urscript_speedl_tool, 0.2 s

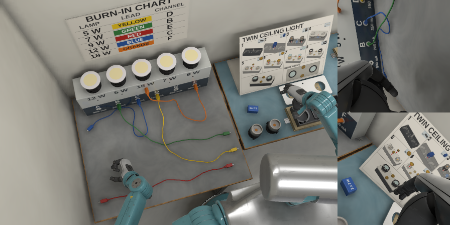R 488 1292 531, 2 100 -7, -27 8 96, 96, tips 15 -12 123, 21 106 124, 4 106 125. L -242 1378 263, -73 68 -8, -1 -12 -99, 19, tips 16 -23 124, 15 -70 125, 6 -44 74. Base. Camera 1445, -1 93 36, 100 1 0

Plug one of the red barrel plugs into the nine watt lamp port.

speedl(in_tool([0.000, 0.000, 0.000, 0.00, 0.00, 0.00]), a=5) # right
rq_move(0) # right
set_thumb([0.000, 0.000, 0.000]) # right
set_index([0.000, 0.000, 0.000]) # right
set_middle([0.000, 0.000, 0.000]) # right
speedl(in_tool([-0.047, 0.174, 0.115, -0.19, 0.23, -0.60]), a=5) # left
rq_move(205) # left
set_thumb([0.000, 0.000, 0.000]) # left
set_index([0.000, 0.000, 0.000]) # left
set_middle([0.000, 0.000, 0.000]) # left
set_base([0.000, 0.000, 0.00])
